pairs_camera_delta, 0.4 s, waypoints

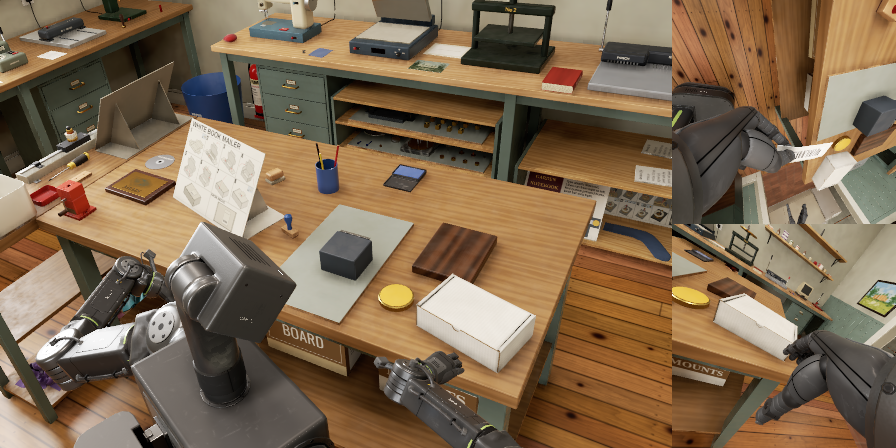R 216 331 1295, 14 57 81, 72 -62 32, 79, tips 13 -6 105, 18 85 106, 3 85 105, -10 85 103, -24 85 88. L -324 170 1496, 99 -13 5, -8 -81 -58, 0, tips 13 -36 103, 15 -43 104, 5 -38 52, -9 -36 47, -19 -35 43. Base. Camera 1155, -7 -81 -58

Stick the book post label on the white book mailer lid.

R: position x=+1 y=+0 z=+1 rotation rx=-0.1 ry=+0.0 rz=+0.1 grip=+1 thumb thumb_x=+0 thumb_y=+0 thumb_z=+0 index index_x=+0 index_y=-1 index_z=+0 middle middle_x=+0 middle_y=+0 middle_z=+0 ring ring_x=+0 ring_y=+0 ring_z=+0 little little_x=+0 little_y=+0 little_z=+0 | L: position x=+1 y=+0 z=+1 rotation rx=+0.0 ry=+0.0 rz=+0.1 thumb thumb_x=+6 thumb_y=-19 thumb_z=-10 index index_x=+3 index_y=+18 index_z=-10 middle middle_x=+0 middle_y=+0 middle_z=+0 ring ring_x=+0 ring_y=+0 ring_z=+0 little little_x=+0 little_y=+0 little_z=+0 | base forward=+45 left=-124 turn_left=+13.0
